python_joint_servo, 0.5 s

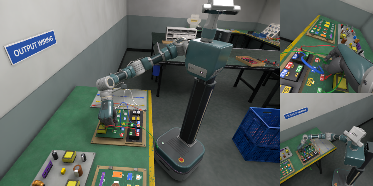R joints 62 23 -51 59 84 -65 -15, 676 -29 869, -20 29 -94, 75 67 4, 0, tips 15 36 124, 16 56 125, 6 45 63, -10 43 56, -22 42 51. Torso joints 653. Base. Camera 942 457 1425, -55 -64 -54, -78 62 5
arm.servo_j([1.081, 0.398, -0.894, 1.034, 1.458, -1.126, -0.266])
arm.gripper.move(0.000)
arm.move_thumb(0.015, 0.036, 0.124)
arm.move_index(0.016, 0.056, 0.125)
arm.move_middle(0.006, 0.045, 0.063)
arm.move_ring(-0.010, 0.043, 0.056)
arm.move_little(-0.022, 0.042, 0.051)
torso.move(0.653)
base.move(0.000, 0.000, 0.000)

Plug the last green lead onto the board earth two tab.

arm.servo_j([1.077, 0.376, -0.886, 0.962, 1.467, -1.116, -0.329])
arm.move_thumb(0.017, 0.050, 0.119)
arm.move_index(0.019, 0.041, 0.120)
arm.move_ring(-0.011, 0.042, 0.056)
arm.move_little(-0.022, 0.042, 0.050)
